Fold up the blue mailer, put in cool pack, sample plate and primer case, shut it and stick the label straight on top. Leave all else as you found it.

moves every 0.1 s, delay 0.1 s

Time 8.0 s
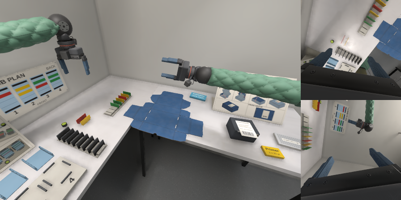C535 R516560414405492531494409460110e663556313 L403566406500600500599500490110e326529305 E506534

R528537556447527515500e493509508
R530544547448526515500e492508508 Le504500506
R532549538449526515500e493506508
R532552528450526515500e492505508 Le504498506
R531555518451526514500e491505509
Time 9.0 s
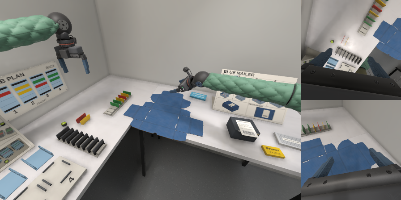C535 R545609442454564561570484569110e659559317 L403565406500600500599500489110e327527305 E506534

R520525484467526506500
R518518484471526504500
R517512484474524502500
R515508484477523501500
R514504484479522500500
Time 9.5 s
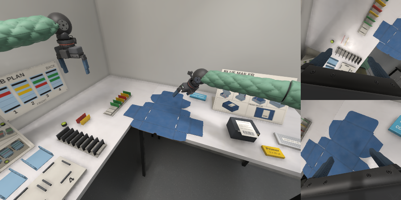C535 R554619434472587539594516531110e656558320 L403565406500600500599500489110e327528305 E506534

R513502485481521499500
R513500485483520498500e490502510 Le504500508
R511499485485518498500
R510499485487516498500
R509498486488515497500
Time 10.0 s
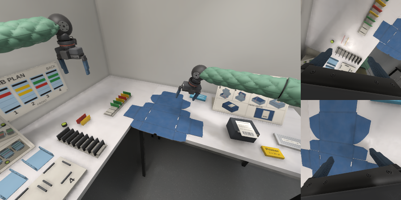C535 R560621427484597520598518492110e654557322 L403566406500600500599500490110e326529305 E506534

R508496488489513497500e491503508
R507496489490511497500
R507497489492510498500
R506496491494509498500
R505496493495507498500
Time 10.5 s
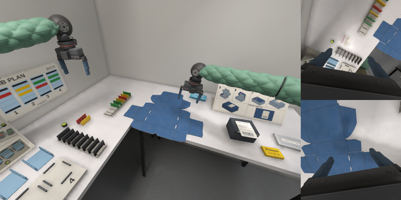C535 R563620421491599506595510470110e653556323 L403566405500600500599500490110e326529305 E506534

R503497495496505498500
R502498496498503499500
R502498497
hold
R501498499499500500500
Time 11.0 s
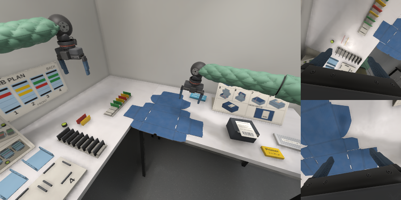C535 R564620420493600503593507465110e652555324 L403566405500600500599500490110e327529305 E506534

hold
R501499499500500500500
hold
hold
E488507
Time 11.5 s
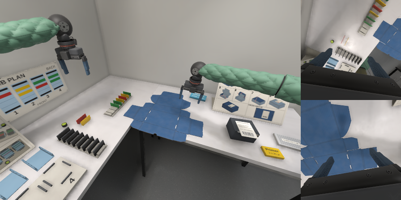C535 R564620420493600502593507465110e652555324 L403566405500600500599500490110e326529305 E506534

E466520
E447532
E444533
hold
hold
